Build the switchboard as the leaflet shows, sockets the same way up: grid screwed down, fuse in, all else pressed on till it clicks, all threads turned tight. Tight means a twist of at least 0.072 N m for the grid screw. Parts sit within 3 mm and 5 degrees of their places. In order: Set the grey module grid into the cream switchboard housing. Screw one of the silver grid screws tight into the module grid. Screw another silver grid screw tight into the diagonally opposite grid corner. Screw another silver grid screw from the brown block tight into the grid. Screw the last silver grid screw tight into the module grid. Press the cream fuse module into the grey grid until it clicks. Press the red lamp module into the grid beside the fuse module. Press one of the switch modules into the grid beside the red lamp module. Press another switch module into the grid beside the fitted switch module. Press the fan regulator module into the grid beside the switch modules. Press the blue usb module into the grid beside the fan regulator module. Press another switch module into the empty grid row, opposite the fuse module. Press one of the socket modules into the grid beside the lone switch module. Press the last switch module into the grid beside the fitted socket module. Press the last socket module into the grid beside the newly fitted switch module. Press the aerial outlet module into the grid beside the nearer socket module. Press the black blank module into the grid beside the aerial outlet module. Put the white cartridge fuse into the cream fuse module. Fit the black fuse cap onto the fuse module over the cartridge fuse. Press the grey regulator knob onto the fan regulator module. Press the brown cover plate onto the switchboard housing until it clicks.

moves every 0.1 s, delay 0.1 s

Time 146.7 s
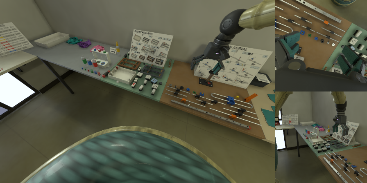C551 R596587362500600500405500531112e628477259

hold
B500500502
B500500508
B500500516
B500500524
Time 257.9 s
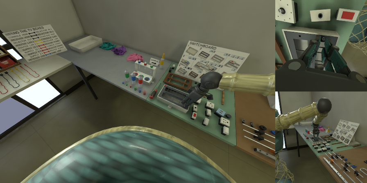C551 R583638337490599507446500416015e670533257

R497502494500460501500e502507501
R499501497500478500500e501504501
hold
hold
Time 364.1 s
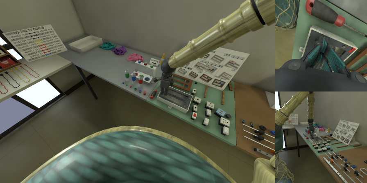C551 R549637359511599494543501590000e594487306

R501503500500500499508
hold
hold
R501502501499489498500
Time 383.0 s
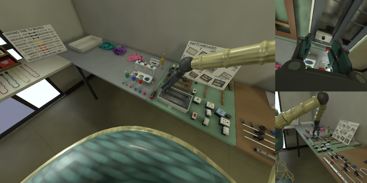C551 R555633374475595517446501416056e642514291

R514494480498500498500
R521498471498500497500e513494477
R526500462497500495500e515493471
R530501456496500494500e516492467
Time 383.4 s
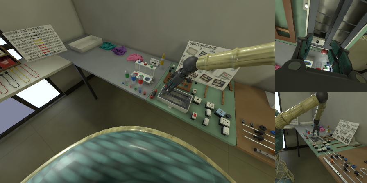C551 R562631364479597515446501416056e647511281

R532501453496500494500e516492463
R533501453495500494500e516493462
R533501452495500494500e516495460
R533501452495500493500e516496459
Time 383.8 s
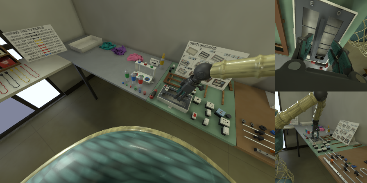C551 R576632344487599509446500416056e655508264

R533500453495500493500e515498459
R532500454495500493500e514500458
R530501457495500494500
R525501464496500495500
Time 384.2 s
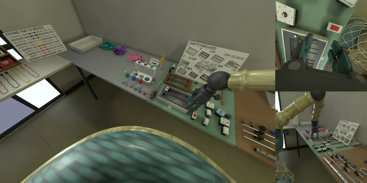C551 R590632324495600504446500416056e662509245

R518503474497500496500
R510508485498500497500
R505511493
R502511498e501504507
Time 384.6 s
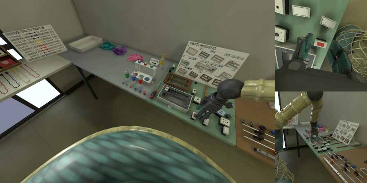C551 R597634314499600501446500416056e664510239

R500508500e501504507
R500504500
hold
R499499500
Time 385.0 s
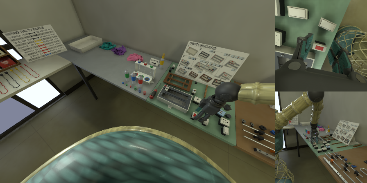C551 R597637314500600500446500416056e664512240

hold
hold
R500504501
R499507501
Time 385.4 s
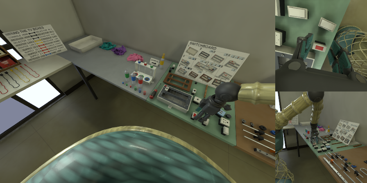C551 R597637314500600500446500416056e664511241

R499508501
R499508500
R499505500
hold
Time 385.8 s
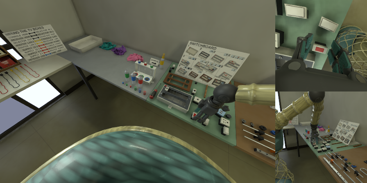C551 R597641314500600500446500416056e664512244

hold
hold
R500500500500500500460
R500500500500500500460
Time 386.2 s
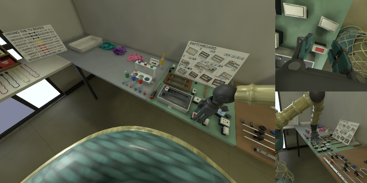C551 R597641314500600500446500416051e664512244

R500500500500500500460
R499500500500500499490
R499499500500500499490
R499500500500500500490
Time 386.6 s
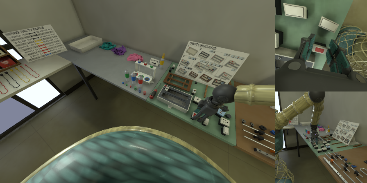C551 R597641314500600500446500416044e664512244

R500497500
R500491500
R498483503e499495492
R495474508e495491494
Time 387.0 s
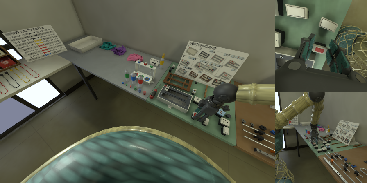C551 R597637314500600500446500416044e663511242

R489474518e488485509
R481480531499500499500e481482532
R475488542e475484549
R472492548500500499500e472487553
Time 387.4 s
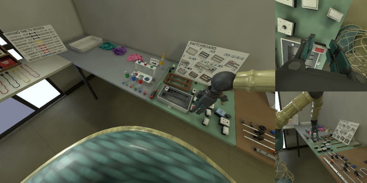C551 R590628327501600499446500416044e656503253

R472494550501500499500e471490553
R471494550501500499500e470493551
R470494551e470496548
R470494551501500499500e470499545
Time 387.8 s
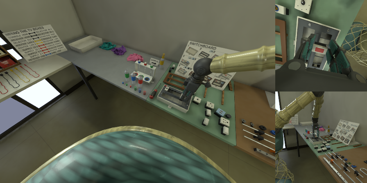C551 R577626348503600499446501416044e642500276

R473494546
R478495539
R484499529501500500500
R491506517
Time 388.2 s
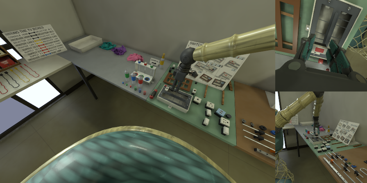C551 R568624365505600499446502416044e632500290

R496510508
R499511503
R500508500e501505504
Re502504502
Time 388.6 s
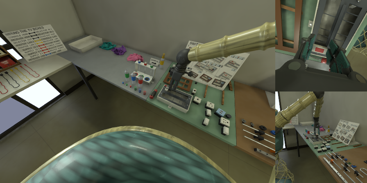C551 R566628367504600500446502416044e630502294

hold
R500500500
hold
hold
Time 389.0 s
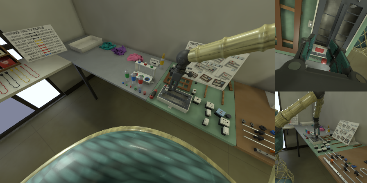C551 R567628367504600500446502416044e631502294

R500503500499500499500
R499507500499499498500
R499508500499499498500
R499507500
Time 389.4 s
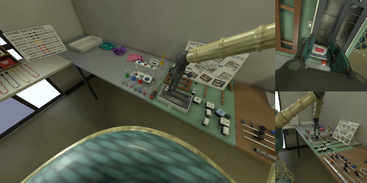C551 R566631367506600498447502415044e629503296

R500505499
R499503499
R498502499
hold
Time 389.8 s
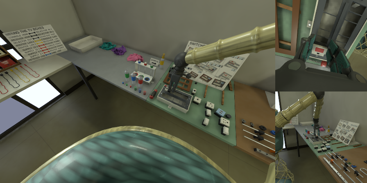C551 R566632367506600498447502416044e628503297

R499501500
R499501500
R500502500500500502500
R502503500500500503500
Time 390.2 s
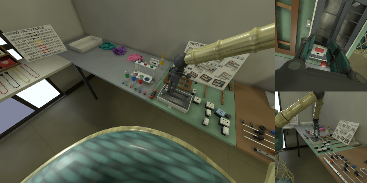C551 R566633367506600498447502416044e629504297

hold
hold
hold
R500505500500500501500
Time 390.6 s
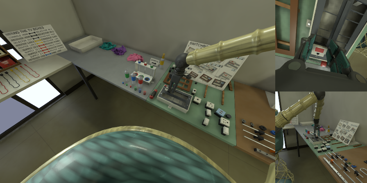C551 R566633367504600499447501415044e630505297

R501509500500500502500
R501511500e506509502
R500511500500500500500
R500510500
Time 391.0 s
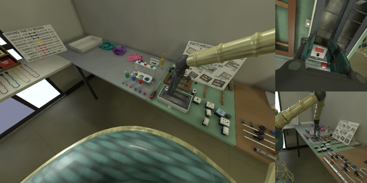C551 R566636367501600499447500415044e632507297

R500511500
R500509500
R500508500
hold
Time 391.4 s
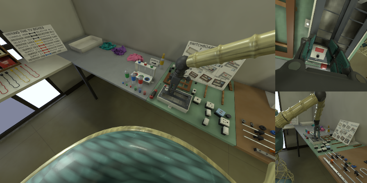C551 R567637368501600499447500415044e632508298

hold
R500503500
R500499500
R500498500
hold
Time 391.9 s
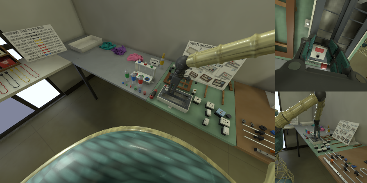C551 R567637367501600499447499415044e632508297

hold
R500498500500500500512
hold
hold
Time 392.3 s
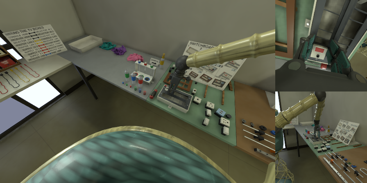C551 R567637367501600499447499415056e632508297

hold
hold
hold
R500497499
R500492499
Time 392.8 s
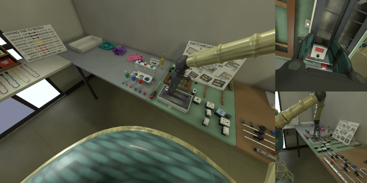C551 R567637367501600499447500415056e632507297

R502490495
R508492488500501500500
R516494478e516495477
R524497468500502500500e523496468
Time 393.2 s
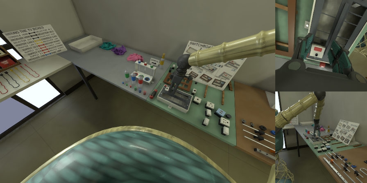C551 R569633363501600499446500416056e636505291

R529499459500502500500e528496460
R533498454500502500500e530496454
R534498452500502500500e531498449
R534499451500503500500e530502446
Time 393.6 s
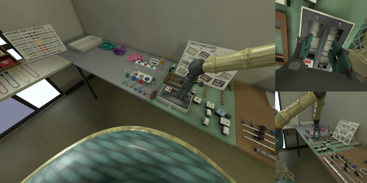C551 R582632346501600500444500417056e648504271

R534499451e529505442
R535499452499502500500e528508439
R535499452499503500500e527512435
R535499452500503499500e525517431
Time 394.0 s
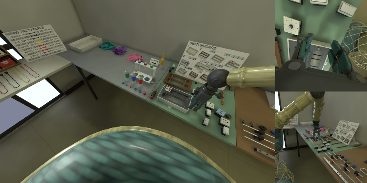C551 R597632325500600500441500419056e661508244

R532499455e522520433
R527498461499502499500e517522440
R520502472
R512507483
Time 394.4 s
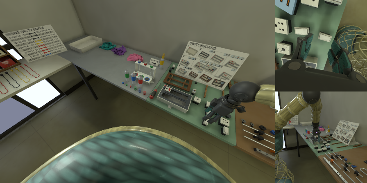C551 R609632307500600501438500422056e669518217

R506510493
R503511497
R501508499
R500504499
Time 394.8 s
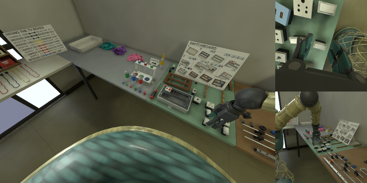C551 R612636303500600500438500422056e670519216

hold
R499500501
hold
hold
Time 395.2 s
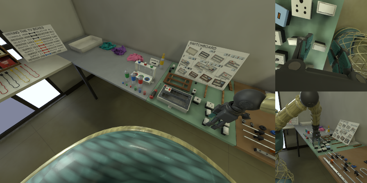C551 R612637303501600500438500422056e670519217

hold
R500503500
R500507501
R500509501500501500500
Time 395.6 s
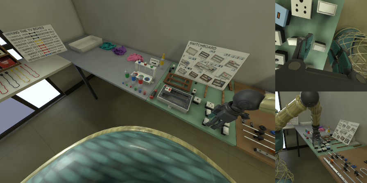C551 R612638303501600500438500422056e670519218

R499508500e503506503
R499505499e503506500
Re501502499
hold
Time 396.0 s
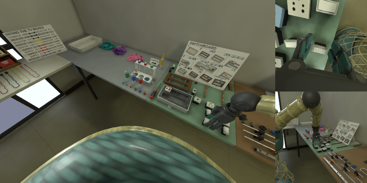C551 R612641303500600500437500422056e671521219

hold
hold
hold
R500500501500500500460
R500500501500500500460
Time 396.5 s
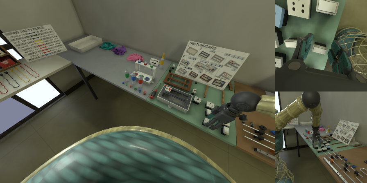C551 R612640303500600500437500422056e671521219

R499500500500500500460
hold
hold
R500499500
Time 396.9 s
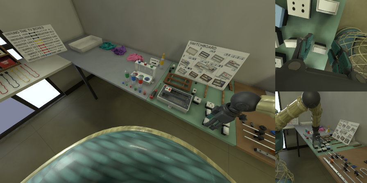C551 R612641303500600500437500422055e671520219

R500499500500500500460
R500500500500500500490
R499500500500500500490
R499499500500500500490
R500496500
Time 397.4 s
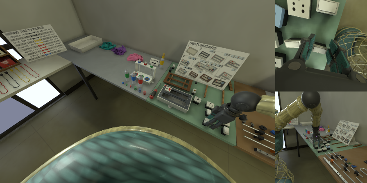C551 R612640303500600500437500422044e671520219

R500492500
R497485504
R493479509
R487479519500499499500e490481521
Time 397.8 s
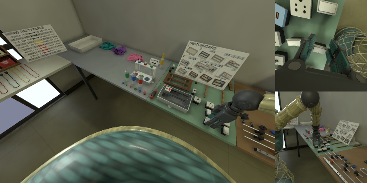C551 R611636305500600500437500422044e669517219

R479485531500498499500e486477543
R472491541499498499500e481475560
R469493546500498500500
R467493547500497500500
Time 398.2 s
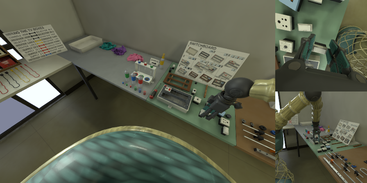C551 R602630318503600499439501421044e661506242

R467492547501497500500e472484559
R467492549501498500500e473489554
R467492549501498500500e472493551
R468492547500497499500e471495549
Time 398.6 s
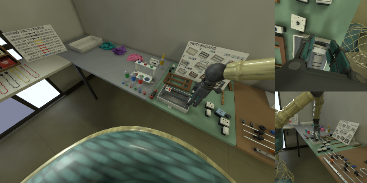C551 R588627339504600499442501418044e648500267

R468492547500497499500e471497545
R471493543e473499539
R476495536501499500500e477500531
R483499525501498500500e484501523
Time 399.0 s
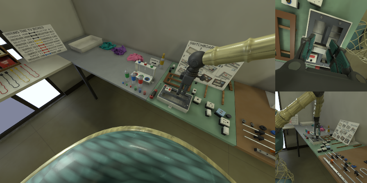C551 R575623358505600498445501417044e636499284

R490505515e491504516
R496509507e496505510
R499511502e498505507
R500508500e499503504
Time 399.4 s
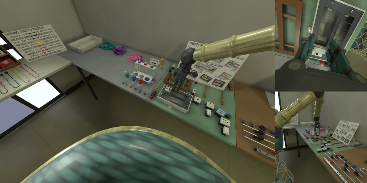C551 R571626364505600499446502416044e633501290

Re500501501
hold
R500500500
hold
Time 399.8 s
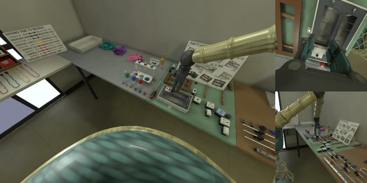C551 R572628364505600499446502416044e633501290

R499502500
R499506500501500499500
R499509500
R499508500
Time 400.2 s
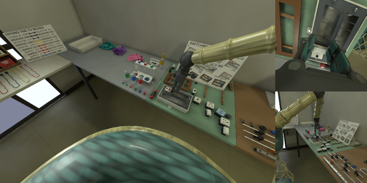C551 R571630364506600500446503416044e632502291

R500506500
R500504499
R498502499
R497502499
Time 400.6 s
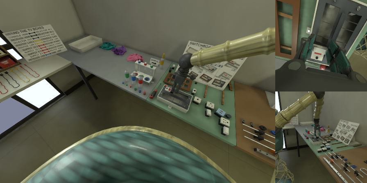C551 R571632364506600501446504416044e632502292

hold
R499501500
R500501500500500501500
R501502500500500503500
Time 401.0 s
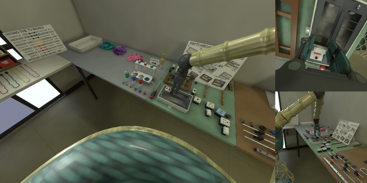C551 R571632364506600500446503416044e632502293

R502503500500500503500
hold
hold
hold
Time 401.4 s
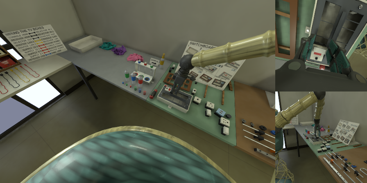C551 R571633364503600500446501416044e634504292

R500504500500500501500e504506501
R501508500500500502500e507509501
R501511500e505508502
R500511500
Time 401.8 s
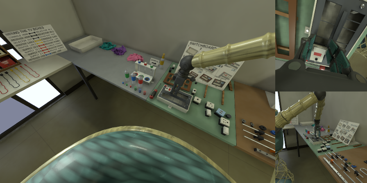C551 R571636364501600500446500416044e636507292

R500510500
R500511500
R500509500
hold
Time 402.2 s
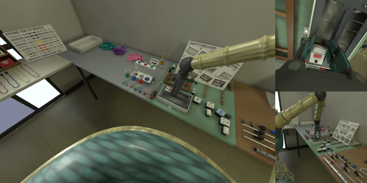C551 R571637364501600500446500416044e636507293

hold
R500503500
R500500500
R500499500
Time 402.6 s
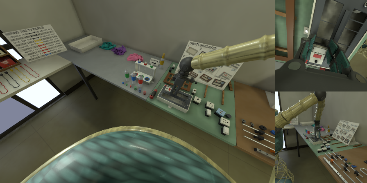C551 R571637364501600500446500416044e635507293

hold
hold
R500499500500500500512
hold
hold
